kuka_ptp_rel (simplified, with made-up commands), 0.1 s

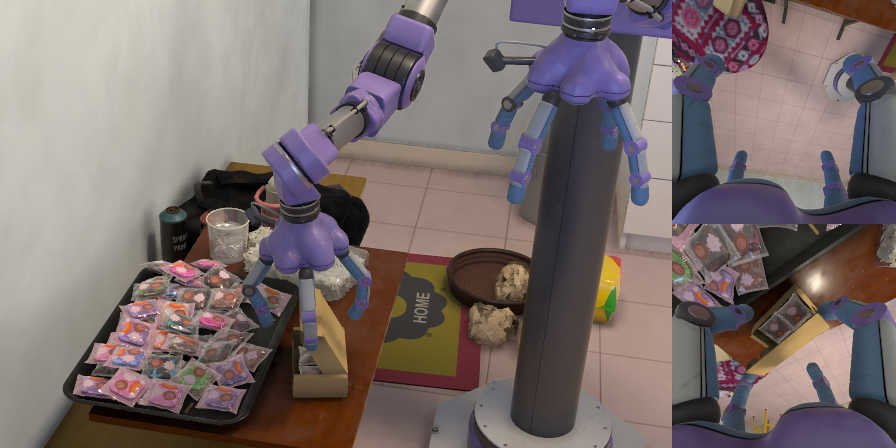R joints 38 14 57 58 -121 -73, 676 -385 115, -3 9 -100, -30 95 10, 117, tips 0 -69 179, 73 0 179, 0 68 179, -73 -1 179. L joints 79 -23 33 56 -148 142, 737 -26 461, 0 0 -100, -48 -87 0, 195, tips 0 110 179, 110 0 179, 0 -110 179, -110 0 179. Camera 2072 -15 1096, -85 -20 -49, -25 97 3

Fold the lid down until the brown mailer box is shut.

R: PTP_REL {A1 -0.21, A2 0.01, A3 -0.55, A4 -1.86, A5 1.77, A6 0.22}
R: GRIP(117.7)
R: SET_index({index_x -1.0, index_y -0.9, index_z 0.0})
R: SET_ring({ring_x 1.0, ring_y 0.1, ring_z 0.0})
L: PTP_REL {A1 -0.03, A2 0.01, A3 0.07, A4 0.05, A5 -0.07, A6 0.04}
